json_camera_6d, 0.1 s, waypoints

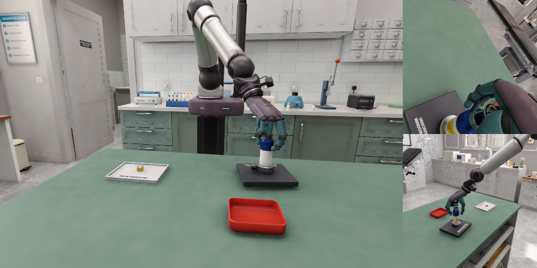R 192 26 628, -1 96 27, 55 23 -80, 44, tips 15 17 125, 24 76 125, 7 76 125, -10 40 66, -22 39 60. Camera 1131, 1 -97 -25
{"arm": {"position": [0.192, 0.026, 0.628], "rotation": [0.838, -0.135, 0.529, 0.546, 0.234, -0.805], "gripper": 0.044, "thumb": [0.015, 0.017, 0.125], "index": [0.024, 0.076, 0.125], "middle": [0.007, 0.076, 0.125], "ring": [-0.010, 0.040, 0.066], "little": [-0.022, 0.039, 0.060]}}

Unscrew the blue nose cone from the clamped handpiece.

{"arm": {"position": [0.192, 0.023, 0.623], "rotation": [0.964, -0.059, 0.258, 0.264, 0.248, -0.932], "gripper": 0.044, "thumb": [0.015, 0.016, 0.124], "index": [0.024, 0.077, 0.125], "middle": [0.007, 0.077, 0.125], "ring": [-0.010, 0.040, 0.066], "little": [-0.022, 0.039, 0.060]}}
